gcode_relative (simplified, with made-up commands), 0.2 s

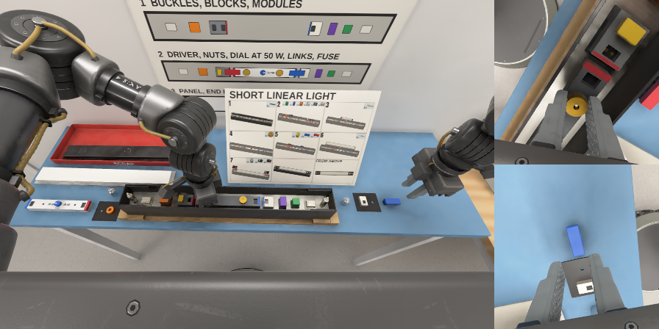R 386 -453 953, 0 0 -100, -100 2 0, 27. L 371 110 926, 0 1 -100, 95 32 0, 20. Base. Head 0 57. Camera 120 0 1496, 54 0 -84, 0 -100 0

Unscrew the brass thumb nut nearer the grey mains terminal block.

T2 G91 G1 X-0.3 Y0.1 Z0.1 A-0.4 B0.1 C22.5 S11.5
